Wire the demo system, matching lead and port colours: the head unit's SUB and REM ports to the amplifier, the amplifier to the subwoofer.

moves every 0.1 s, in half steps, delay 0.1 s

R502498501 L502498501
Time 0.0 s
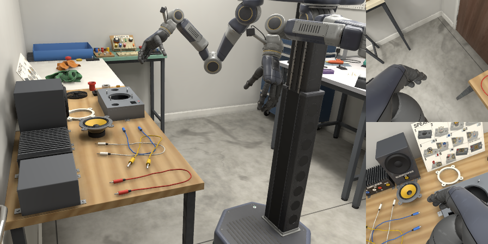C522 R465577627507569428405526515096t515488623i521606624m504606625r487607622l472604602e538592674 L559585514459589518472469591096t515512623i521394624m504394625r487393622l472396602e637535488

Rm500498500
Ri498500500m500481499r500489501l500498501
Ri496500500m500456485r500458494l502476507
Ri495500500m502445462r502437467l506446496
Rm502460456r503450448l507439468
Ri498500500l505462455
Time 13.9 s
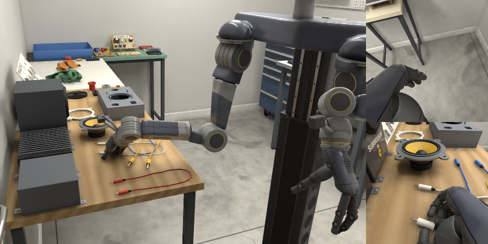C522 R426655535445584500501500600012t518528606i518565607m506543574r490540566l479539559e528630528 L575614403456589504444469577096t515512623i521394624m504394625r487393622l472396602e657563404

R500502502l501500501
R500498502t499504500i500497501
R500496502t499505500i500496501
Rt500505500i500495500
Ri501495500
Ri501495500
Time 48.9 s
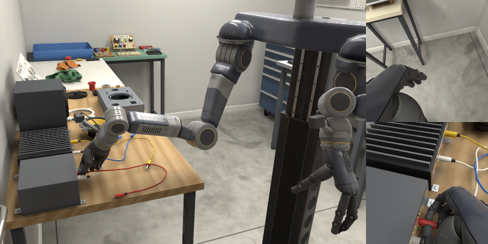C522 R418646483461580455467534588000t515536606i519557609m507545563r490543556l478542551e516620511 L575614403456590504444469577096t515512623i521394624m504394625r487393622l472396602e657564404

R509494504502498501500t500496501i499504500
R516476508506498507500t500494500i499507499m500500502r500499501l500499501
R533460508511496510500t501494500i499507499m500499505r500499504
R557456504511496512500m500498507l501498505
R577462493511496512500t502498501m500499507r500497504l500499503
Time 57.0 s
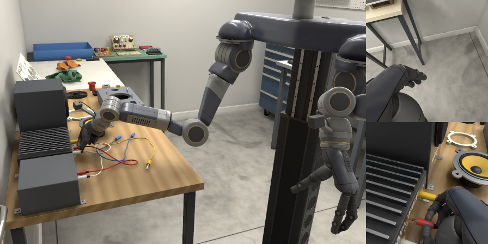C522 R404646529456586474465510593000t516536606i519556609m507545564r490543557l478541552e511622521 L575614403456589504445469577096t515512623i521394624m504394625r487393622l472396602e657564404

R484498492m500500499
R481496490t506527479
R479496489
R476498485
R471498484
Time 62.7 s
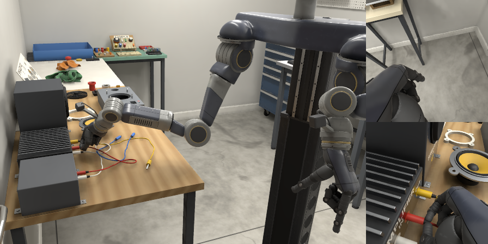C522 R406648530457586475466510593000t516539605i519553607m506545563r490543556l478542551e513623521 L576614404455589504445469577071t515512623i515395624m506457575r490460568l478462563e657564404

R498498499t503513492i503487491m500500502r500500503l501499503 Lt500488501i500511501
R502500501t502498501i500504499m500499506r500499504l501498507 Lt500487501i500512501
R504500501t501492501i499510500m500499506r500498505l500499505 Lt500489497i500513491
R509488502500498500500t501491502i499511501r500499503 Lt500489491i500514486l501500500
R516466506500498502500t500490502i498509501m500500502r500500502l500500502 Lt501487483i501512484
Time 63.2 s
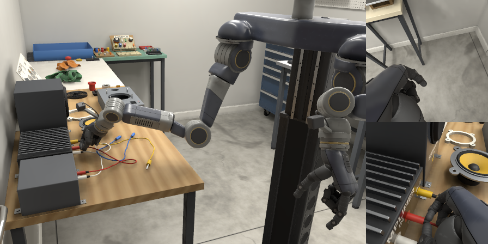C522 R406648530456586474465510593000t518537605i519557607m506544568r490541561l478540557e514624522 L575614403456590504444469577048t515497624i515411624m506457574r490460566l478461560e657564404

R529442507503498503500t500493501m500500505r500500502 Li501510490
R543424506503498505500t500497500r500500502 Lt500489491i501510496
R552416504501498506500t500500499r500500502l501500501 Lt500490497
R558416500501498504500t500501500r500500502 Lt501490499i501505500
R562418499503498503500 Lt501495500i500501500
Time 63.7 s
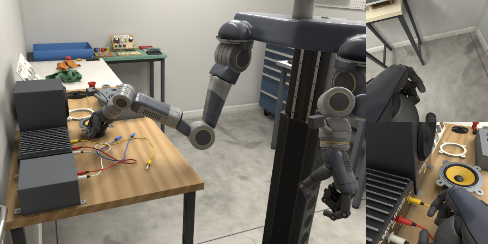C522 R415632531453585475463507593013t518527606i517567608m506544574r490541564l478540559e518625522 L575614403456590504444469577021t516479607i517429608m506457574r490460566l479461560e657564404

R565420496503498503500i500499500l500499501 Lt500497498i501507497m500500499r500500499l500500499
R567422496503498503500r500499501 Lt499504499i500503500m499500500r500499500l500500499
R571424495503498503500 Lt500499500m500500501r500500501l500501500
R574426492503498503500 Lt501495499i501504499m500500499r500500499l501500500
R576430491501498504500 Lt502483495i503515493m500500497r500500497l500499498
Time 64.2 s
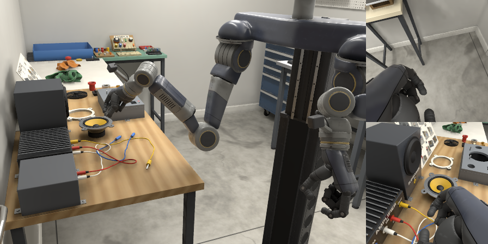C522 R432610530450583476461503592012t518528607i517566608m506544574r490540566l479539560e520626521 L575614403456590504444469577015t516476606i517434607m506457574r490460566l479461559e657563404

R570450491501498504500 Lt500499500i500501500m500499500r500500499l500499500
R558478494503498503500 Lt500504502i499494503m500500502r500500501l500500501
R540496496503498503500 Lm500500502
hold
hold
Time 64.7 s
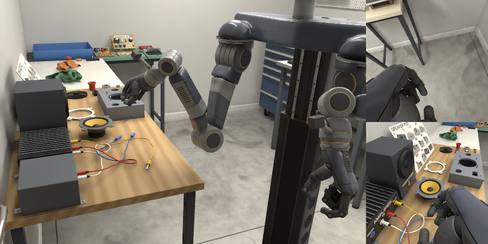C522 R449599527447582477459500591012t518528607i517566608m506544574r490540566l479539560e524627520 L575614403456590504444469577010t517471606i518435607m506456574r490460566l479461559e657564404

hold
R500500502
hold
L503498503
hold
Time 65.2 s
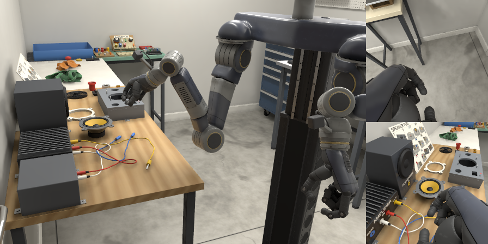C522 R449599527447582477459500591012t518528607i517566608m506544574r490540566l479539560e524627520 L575614403456590504444469577012t518472606i518434608m506456574r490460566l479461560e657564404

L501498504
hold
hold
hold
L499500504502500501500
L492502510505500503500
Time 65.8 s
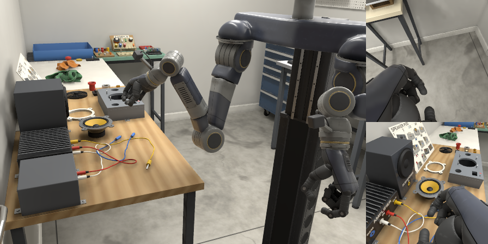C522 R449599527447582477459500591012t518528607i517566608m506544574r490540566l479539560e524627520 L575614404456589505445469577012t518472606i518434608m506456574r490460566l479461560e657563404

L484504520510500508500e493506498
L475506531516500513500e495504497
L465508542522500515500e486506493
L457508552529500518500e484508492
L449506562536498522500e484512494
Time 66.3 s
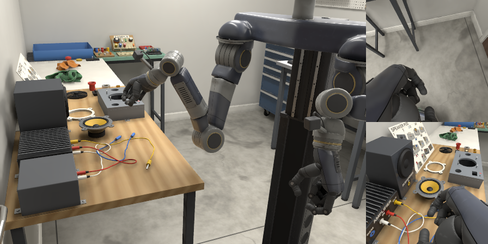C522 R449599527447582477459500591012t518528607i517566608m506544574r490540566l479539560e524627520 L569615410448584515448455572012t518472606i518434608m506456574r490460566l479461560e655565403

L444500572543494524500e486516493
L440492583549492525500e477518491
L436480590554490526500e477518489
L433468595563488528500e478520493
L431452597570484526500e480524493
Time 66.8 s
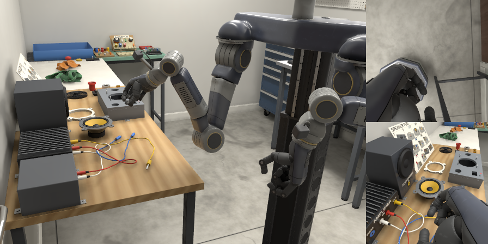C522 R449599527447582477459500591012t518528607i517566608m506544574r490540566l479539560e524627520 L551612434429554544459417537012t518472606i518434608m506456574r490460566l479461560e650569400

L431436595576480524500e474526494
L429422588581478521500e469522491
L431410577589474517500e468526494
L432398560596470511500e468532498
L434392541600470504500e467534498
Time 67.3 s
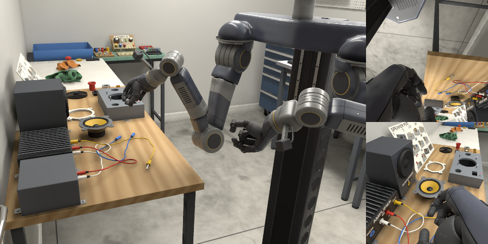C522 R449599527447582477459500591012t518528607i517566608m506544574r490540566l479539560e524627520 L531590457412502547477411460012t518472607i518434608m506456574r490460566l479461560e642574398

L435392520605468499500e463536501
L434398500607468492500e463534499
L435412477610468485500e461534501
L434432457612468478500e462538505
L435458444612470470500e461538508
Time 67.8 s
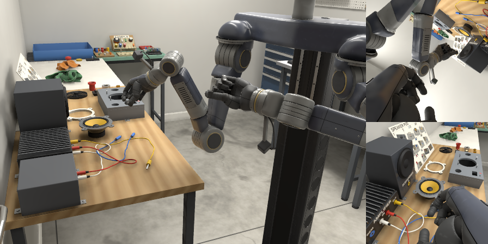C522 R449599527447582477459500591012t518528607i517566608m506544574r490540566l479539560e524627520 L512563456402482506496489401012t518472607i518434608m506456574r490460566l479461560e631581397

L438486439611470464500e461538510
L439514439610472460500
L445540446606474455500
L454562456601476450500e466528511
L469578473595478450500e470530514
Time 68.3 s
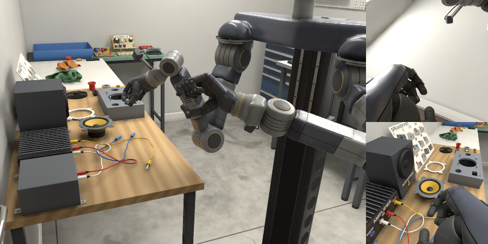C522 R449599527447582477459500591012t518528607i517566608m506544574r490540566l479539560e524627520 L495568439406530483534572440012t518472607i518434608m506456574r490460566l479461560e621589399

L481584490584482448500e476522510
L495578503574486451500e479510505
L508570517565490453500e486504501
L518560524557494455500e489498499
L526552531551496456500e491490496
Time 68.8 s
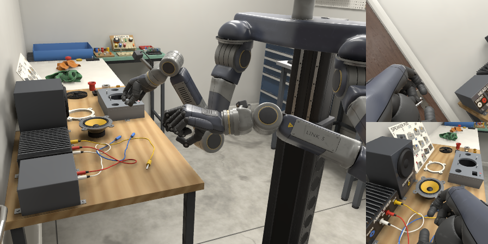C522 R449599527447582477459500591012t518528607i517566608m506544574r490540566l479539560e524627520 L494591440433573511574567503012t518472607i518434608m506456574r490460566l479461560e615594401

L529546534545498458500e493490496
L532540537537500460500e491492496
L534532539534500463500e493492496
L534526539531502466500
L533522535527502469500
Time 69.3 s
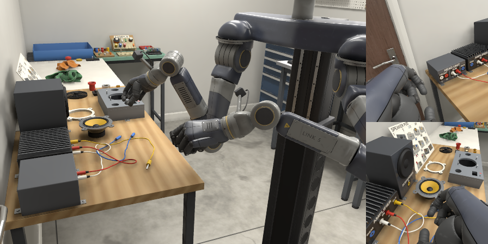C522 R449599527447582477459500591012t518528607i517566608m506544574r490540566l479539560e524627520 L503603451462583542592530524012t518472606i518434608m506456574r490460566l479461560e613593400

L532518531522502474500
L530512528519504479500
L524508523514504482500
L519506518511502485500
L514502513508502490500
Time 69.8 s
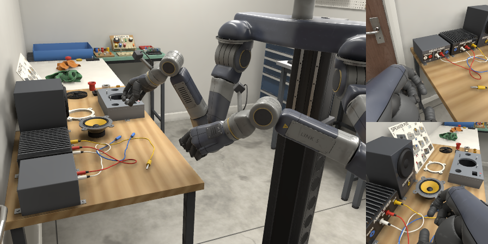C522 R449599527447582477459500591012t518528607i517566608m506544574r490540566l479539560e524627520 L511607458482580557597505524012t518472606i518434608m506456574r490460566l479461560e613592400

L508500508505502495500
hold
L502500501
hold
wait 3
B498494498
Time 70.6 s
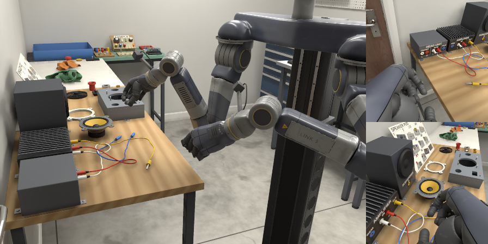C522 R449599527447582477459500591012t518528607i517566608m506544574r490540566l479539560e524627520 L513607460485578560597500524012t518472606i518434608m506456574r490460566l479461560e613592400

B494485495
B490473491
L497498513498500499500 B486463487
B483454484
B481448482
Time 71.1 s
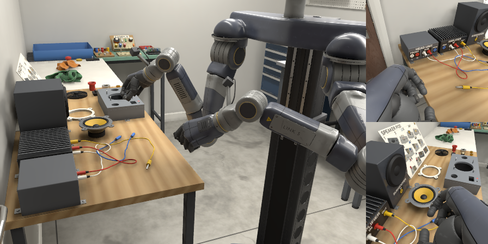C522 R444599544446582479462499593012t518528607i517566608m506544574r490540566l479539560e520627533 L506607475487579560598500520012t518472606i518434608m506456574r490460566l479461560e605591410

B479443481
B477440480
B476439479
B477441479
B479444480
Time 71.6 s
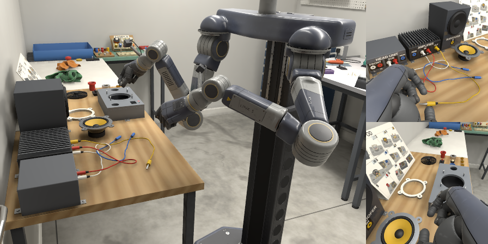C522 R434599588445582482469500595012t518528607i517566608m506544574r490540566l479539560e508627569 L490607514492579561599500513012t518472606i518434608m506456574r490460566l479461560e584591440

B481449482
B483456485
B486464488
B490474491
B495484494
